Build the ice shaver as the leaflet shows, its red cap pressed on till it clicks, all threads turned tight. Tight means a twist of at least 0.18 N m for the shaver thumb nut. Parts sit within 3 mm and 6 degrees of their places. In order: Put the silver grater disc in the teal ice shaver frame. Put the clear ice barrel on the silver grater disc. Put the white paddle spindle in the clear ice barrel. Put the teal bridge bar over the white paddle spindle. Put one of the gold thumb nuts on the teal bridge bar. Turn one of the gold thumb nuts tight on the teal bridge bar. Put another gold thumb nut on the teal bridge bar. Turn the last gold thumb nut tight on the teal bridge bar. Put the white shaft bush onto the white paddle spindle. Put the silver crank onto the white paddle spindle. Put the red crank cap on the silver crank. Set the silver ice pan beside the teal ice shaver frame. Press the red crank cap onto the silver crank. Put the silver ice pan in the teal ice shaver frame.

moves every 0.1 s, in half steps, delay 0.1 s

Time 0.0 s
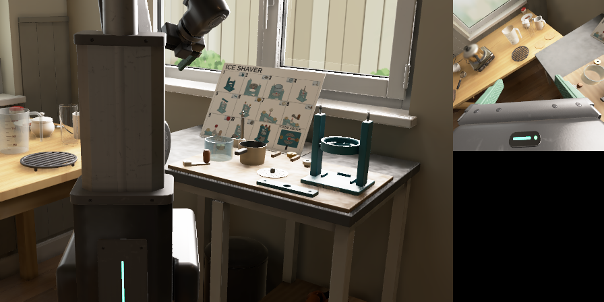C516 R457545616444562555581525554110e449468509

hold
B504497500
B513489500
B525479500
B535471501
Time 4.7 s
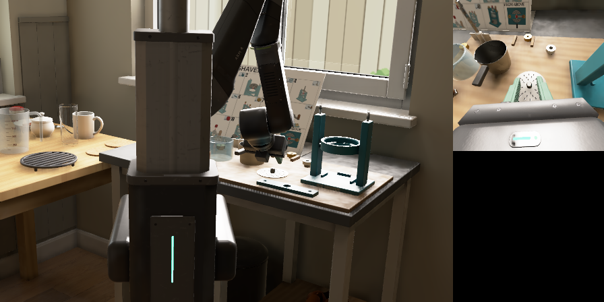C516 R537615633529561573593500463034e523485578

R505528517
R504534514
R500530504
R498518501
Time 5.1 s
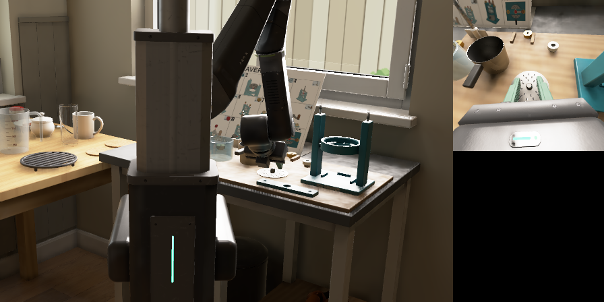C516 R538621635529561573593500463034e530492584

hold
R499498498
R499498498499500498466
hold
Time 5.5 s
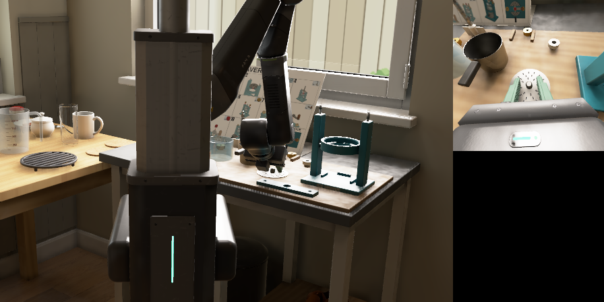C516 R538622635530561573593500463034e531493584

hold
hold
hold
hold
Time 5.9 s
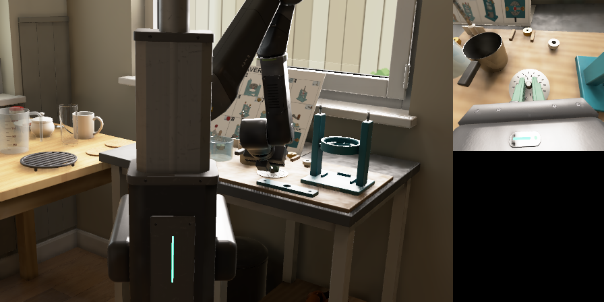C516 R538622635530561573593499463013e531493585

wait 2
R499476498
R501452493501502502500
R508438466501504502500
R520436440500506500500
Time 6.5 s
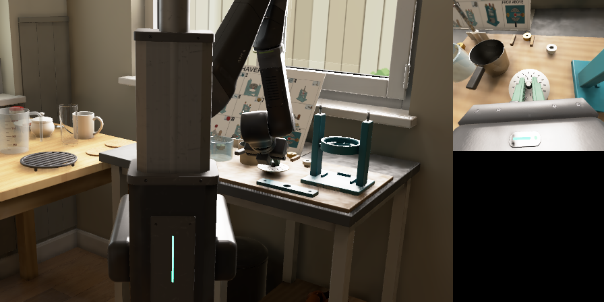C516 R539614632530561573592500461013e522485577

R531440422500508500500
R532448415500508500500
R533452413500508500500
R533452413499508498500
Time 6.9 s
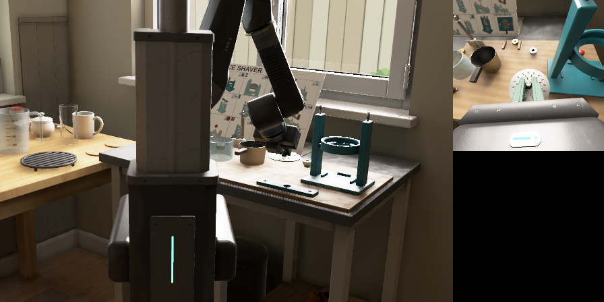C516 R545604617533561572590501457013e512476564

R534450415499510498500
R535450416500510500500
R544450423500512500500
R556450436500512500500
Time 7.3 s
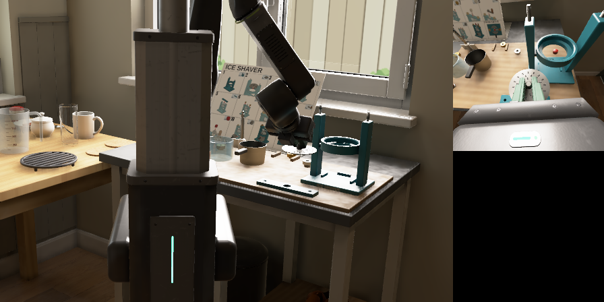C516 R554592597539561569587501450013e493470550

R568454472498514501500
R578464511497514499500
R577478550499512498500
R567490574502510499500
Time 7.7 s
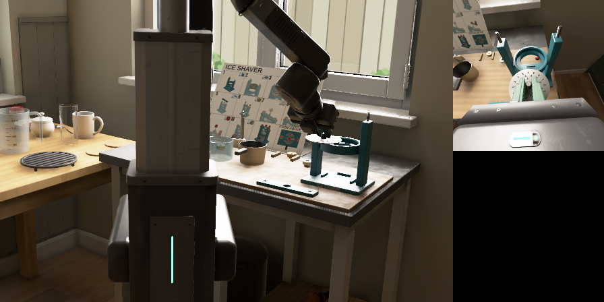C516 R570584597545561565582500442013e492469551

R561498585500510500500
R555504581500508500500
R536516556500506500500
R517528530
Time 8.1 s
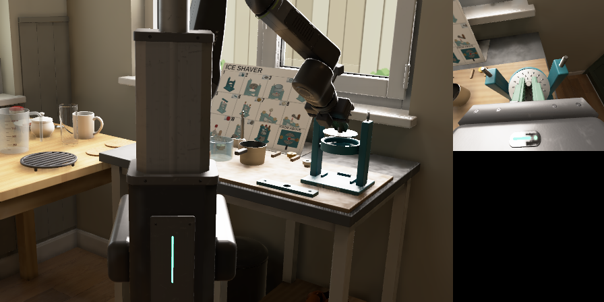C516 R582586613549562561578500437013e501472559

R505520511
hold
hold
hold
R496500500
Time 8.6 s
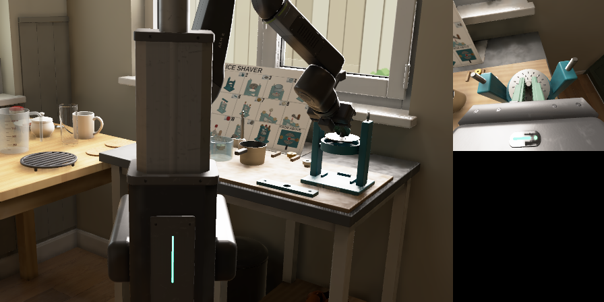C516 R582588614549562561578500437013e504473560

R496502500
R496504500501500497500
R496508500
R496510500
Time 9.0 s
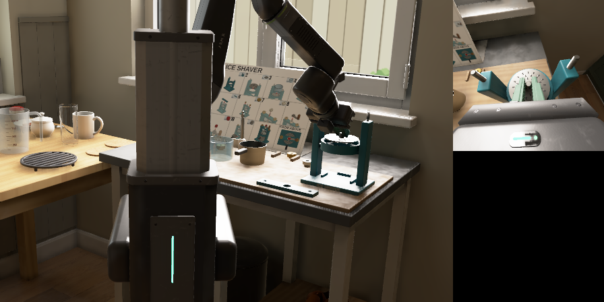C516 R582590614550561562578500437013e506474560

R498510501
R498510501
R497510499
R497510499
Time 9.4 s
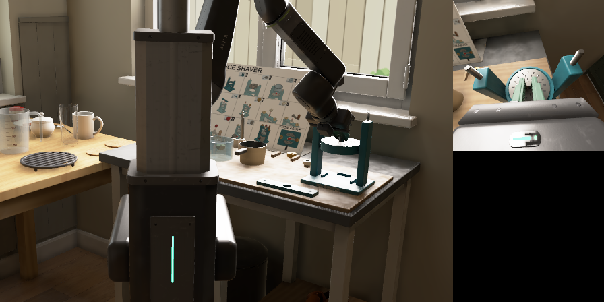C516 R582592614550561562578500437013e508475561

R498510501
R498510501
R497510499
R497506499
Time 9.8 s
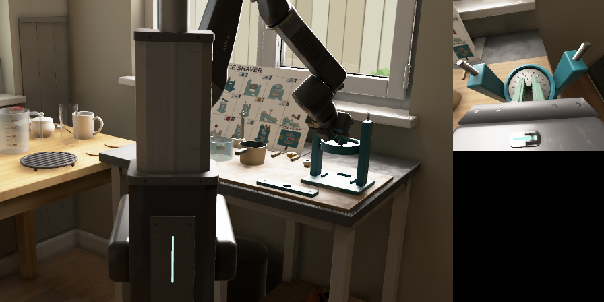C516 R582594614550561562578500437013e511476561

R497506499
R497498499
hold
hold
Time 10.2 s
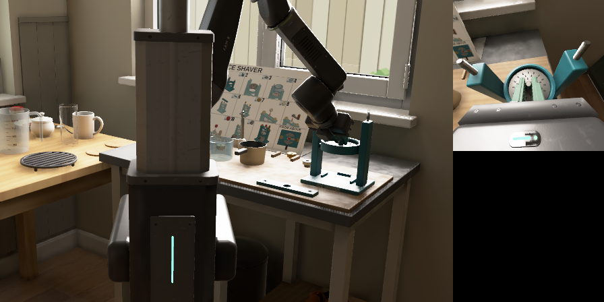C516 R582594614550561562578500437013e511476561

hold
hold
hold
R497500499500500500514
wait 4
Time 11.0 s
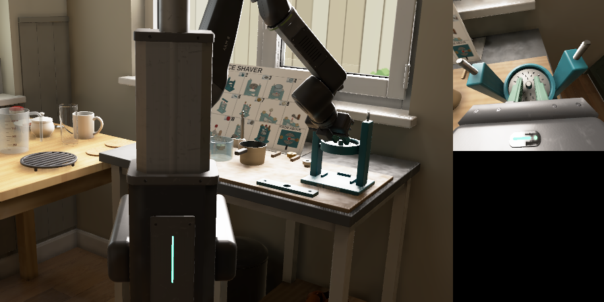C516 R582595614550561562578500437027e511475561

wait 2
R489480489501502497500
R473464477500502496500
R439464473499494498500
R409478479495484504500
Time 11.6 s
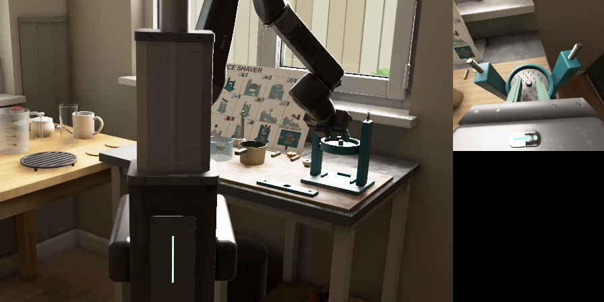C516 R578590611551560562578499437027e501472557

R392492486493476509500
R387500495492470512500
R388506512488460514500
R389510531485454515540
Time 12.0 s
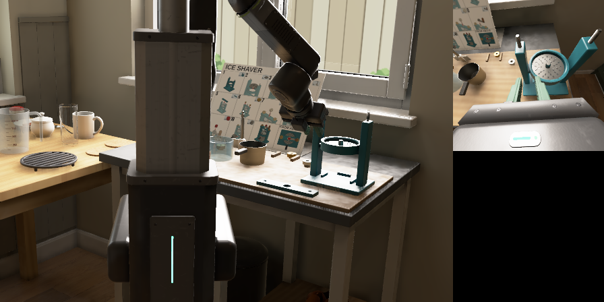C516 R555588608535566567588501453027e487469553

R395512550482448514540
R403512564479442511540
R415512572475442508540
R424512577474444504540
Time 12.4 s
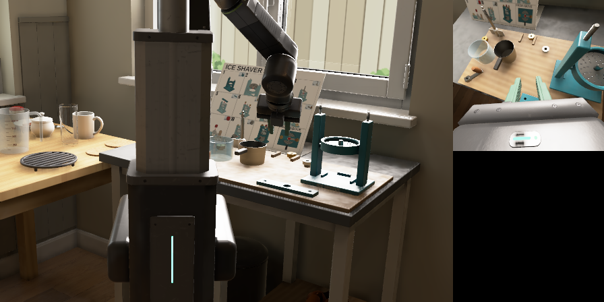C516 R534591619503577564599505489052e485469557

R430512581475446502540
R434512581475448497530
R438514580474452494500
R440512581474456489500
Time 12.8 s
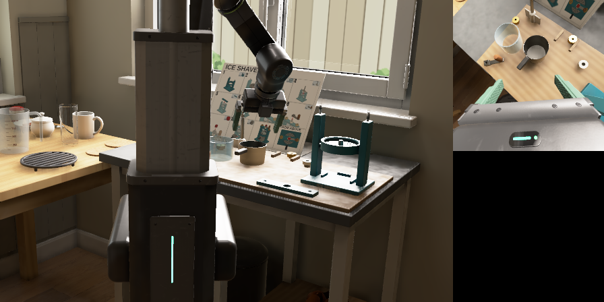C516 R519593637482588544596506527109e486471570

R443512582475458487500
R444512579475462482500
R447512581478466479500
R449512580479470476500
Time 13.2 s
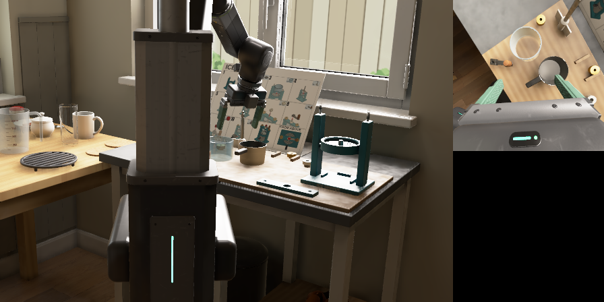C516 R509596652482596522586505551109e484474583

R452518578480474474500
R458528571483478475500
R473538544487486484500
R489540515491494493500
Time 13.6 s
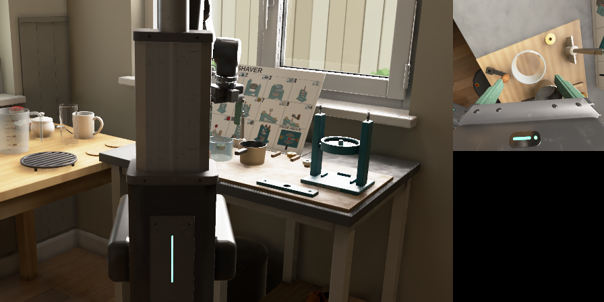C516 R498601670499600504573498568109e476483603

R498524501495498498500
hold
hold
hold
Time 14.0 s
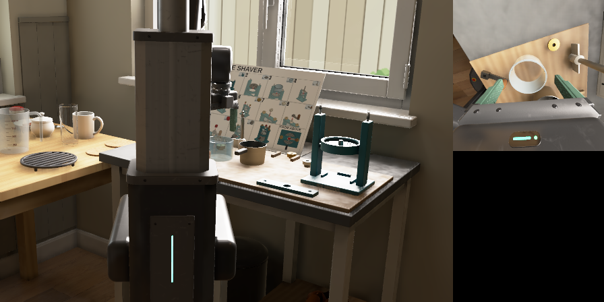C516 R497606671501600500572500569109e476485606

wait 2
R501500497
hold
R501498497
hold
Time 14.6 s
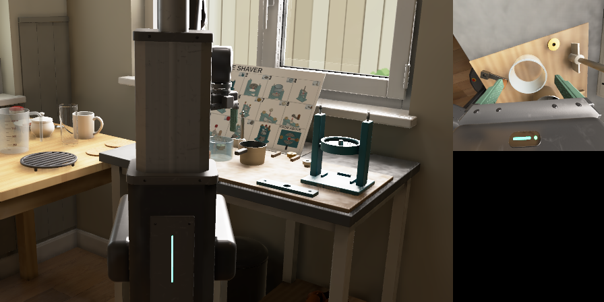C516 R497606671501600500572500569109e476485606

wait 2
R492508501501502502500
R487518505
R492526501
R502530495
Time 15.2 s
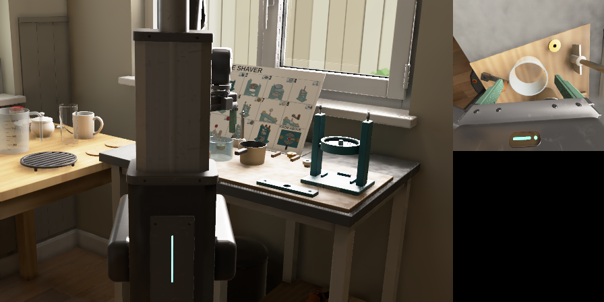C516 R496609672500600500573500568109e476487608

R507532491
R507528491
R503518492
hold
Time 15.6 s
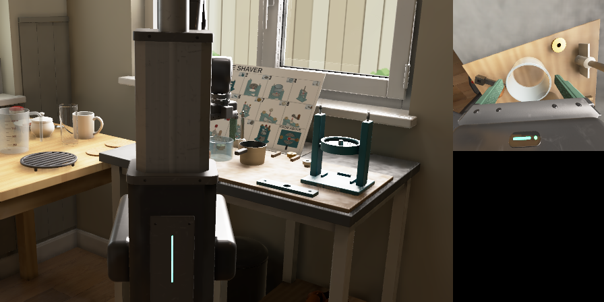C516 R497615671500600500573500568109e477489611

hold
R499498498500500500460
R499498498500500500460
R500498500500500500460
hold
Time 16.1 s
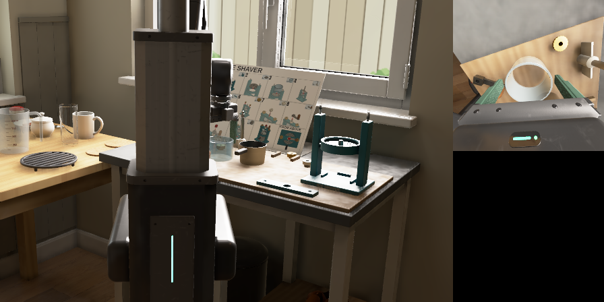C516 R497615671500600500573500569101e477489611

R499498498500500500460
R498498496500500500490
R499498498500500500490
R499498498500500500490
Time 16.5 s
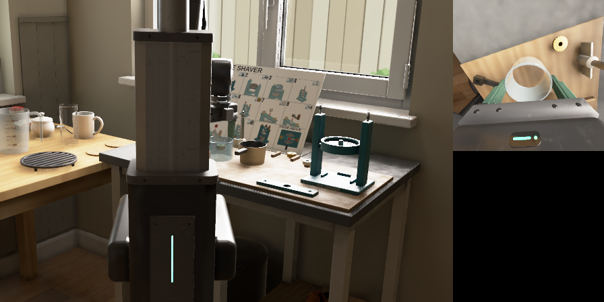C516 R497615670500600500573500568090e477489611

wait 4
R499474498
R501450491502500499500
R501432467502498499500
R503428440
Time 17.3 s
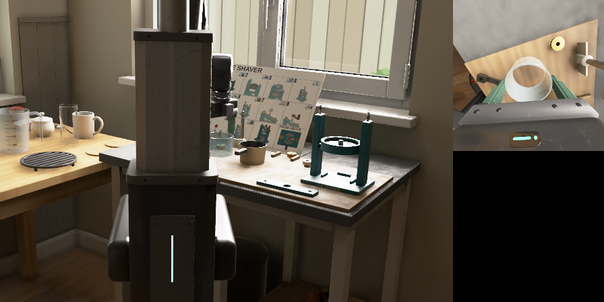C516 R497609669500600501573500569090e476484604

R509432423500494500500
R517438415500488500500
R530446416498478501500
R544452417497468499500
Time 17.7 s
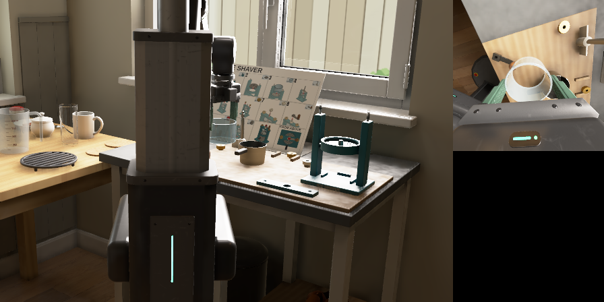C516 R500595653500600501568499573090e477474584

R556458421497458499500
R564460426500452500500
R570464430500448500500
R573466431499446498500
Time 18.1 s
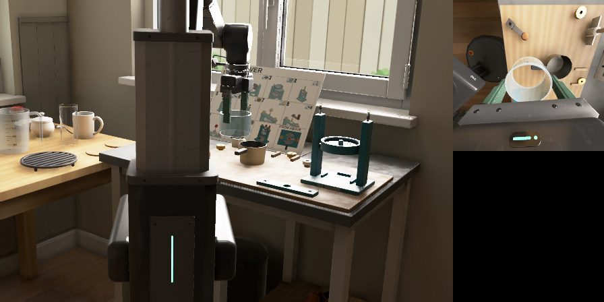C516 R513586637499600501541499591090e479470570

R576468434499444498500
R579468435497442499500
R579468435497442499500
R579470435500442500500
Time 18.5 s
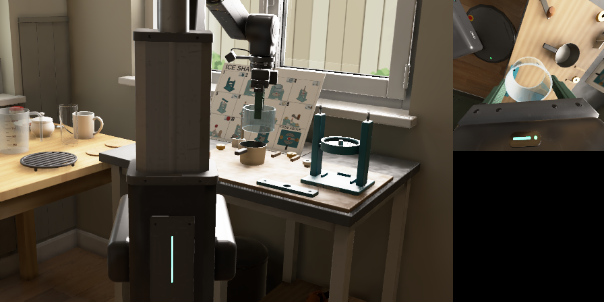C516 R529579623500600500501500600090e480469562

R579468435500442500500
R579470435499442498500
R580470437499440498500
R581472438499438498500
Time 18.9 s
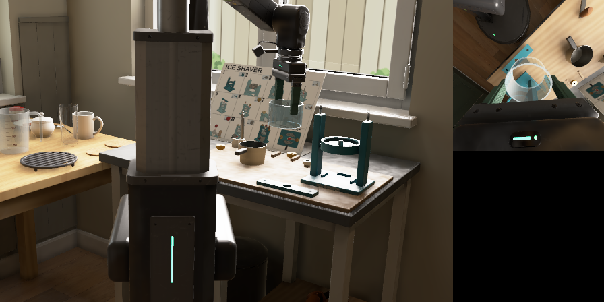C516 R546572609499600501459499591090e483469558

R583476448499436498500
R581484460497432499500
R576494479497430499500
R569502499499432498500
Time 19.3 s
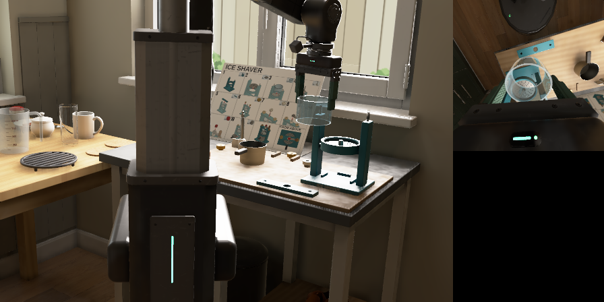C516 R563568599499600500421499561090e490470561

R560514525499432498500
R553526545500432500500
R549536560500432500500
R542542560502438499500
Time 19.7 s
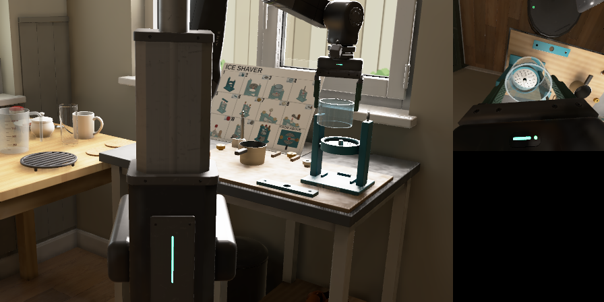C516 R576572605499600499401499515090e503475570

R525544539502458499500
R509542516502482499500
R502524504
hold
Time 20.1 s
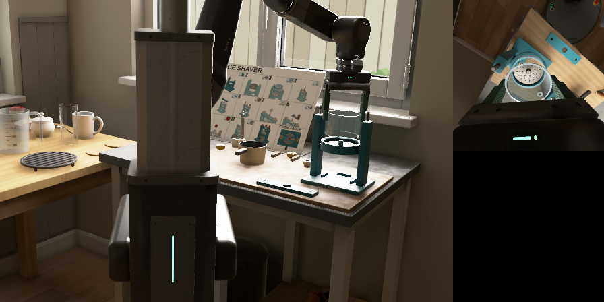C516 R581582613499600500401499489090e509478576

R497498499499500498500
hold
hold
hold
